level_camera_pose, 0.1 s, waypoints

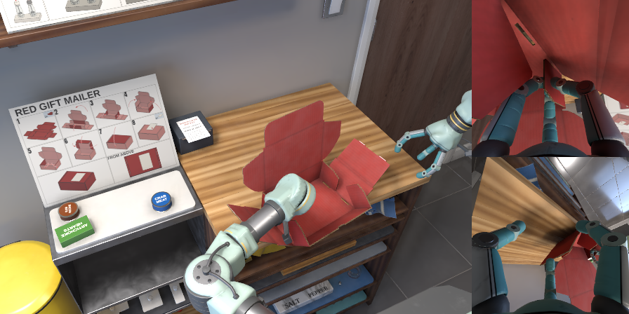R 510 869 892, -47 88 4, -71 -36 -61, 90, tips 0 -53 147, 46 27 147, -46 27 147. L 101 933 758, -11 86 50, -82 21 -53, 0, tips 0 8 144, 6 -4 146, -4 -4 146. Base. Camera 981, -1 69 72, 100 1 0
R628717473453588504429464439090t500500500i500500500m500500500 L525733440489586550418521447000t500500500i500500500m500500500 B500500500

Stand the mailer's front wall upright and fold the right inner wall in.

R626721473452588504430465439096t500495500i504502500m496502500 L525737439489587548418520446038t500475482i468520468m534522465
